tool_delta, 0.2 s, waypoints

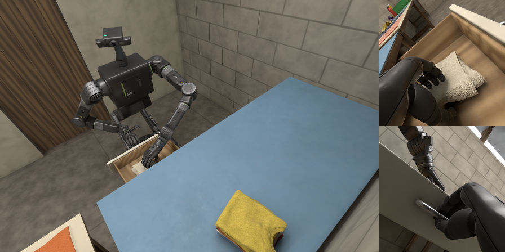R -424 1001 886, 53 47 -70, 30 -88 -36, 0, tips 14 43 123, 21 51 124, 4 48 124, -13 51 122, -29 56 110. L -330 996 754, -16 98 -12, 79 20 59, 52, tips 15 -13 125, 21 -80 126, 4 -81 125, -13 -81 122, -28 -83 109. Base. Camera 1712, -6 69 72, 100 9 0

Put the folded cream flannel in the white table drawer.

R500500499500500501501t502525488i498489495m500497498r501495498l501496499 L500501499496500500501t500500500i500500500m500500500r500501500l500500500 B500500500
